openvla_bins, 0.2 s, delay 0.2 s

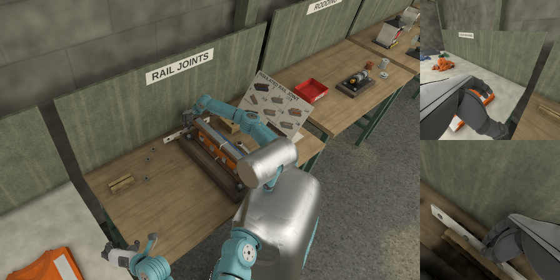R -134 -78 1793, -10 86 51, -67 -43 60, 2, tips 15 36 124, 23 53 125, 6 52 126. L -295 357 1036, -18 -5 98, 98 -8 18, 72, tips 16 -3 124, 23 -90 126, 6 -90 126. Base. Camera 1329, 8 -67 -74

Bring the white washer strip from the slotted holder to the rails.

129 123 123 128 128 128 0 128 128 128 128 128 128 128 128 128 128 128 128 128 128 128 191 128 128 128 128 128 128 128 128 128 128 128 128
